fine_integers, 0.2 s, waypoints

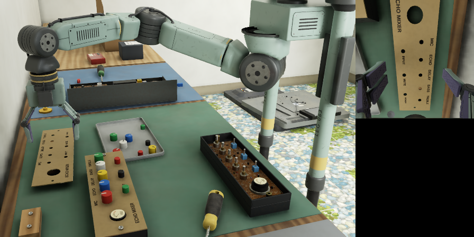R 806 -22 66, 0 0 -100, 100 -7 0, 101. Base. Camera 754 891 487, -27 -88 -40, -95 30 -1
80557,-2167,6553,22930,21469,-28,10108,0,0,0

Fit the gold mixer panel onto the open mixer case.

80568,-2094,6207,22896,21499,-16,10105,-12,-2,0
